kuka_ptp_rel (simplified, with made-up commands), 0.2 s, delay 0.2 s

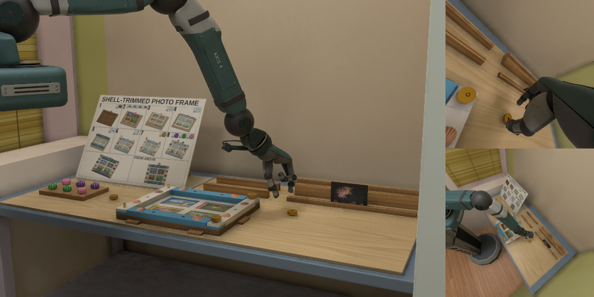R joints 14 75 81 -19 -18, 688 -154 875, 7 -21 -98, 100 0 7, 23, tips 15 20 124, 15 73 125, 6 43 74. Torso joints 845. Base. Camera -268 -1136 1259, 60 78 -19, 79 -61 -1

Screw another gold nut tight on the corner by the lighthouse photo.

PTP_REL {A1 0.10, A2 2.88, A3 -3.26, A4 0.26, A5 -4.33}
GRIP(22.8)
